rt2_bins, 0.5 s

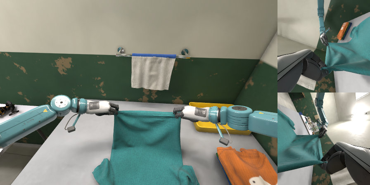R 560 -136 199, 51 37 -78, 3 90 44, 0, tips 9 44 121, 17 52 124, 4 57 125. L 557 171 198, 51 -37 -78, -4 89 -45, 0, tips 15 -43 122, 19 -56 126, 4 -53 123. Base. Head 6 36. Camera 147 9 623, 81 8 -58, 10 -99 0

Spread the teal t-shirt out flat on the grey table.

0 156 128 96 121 128 110 255 128 128 128 128 128 128 128 128 128 156 129 96 135 128 148 255 128 128 128 128 128 128 128 128 128 128 128 128 128 128
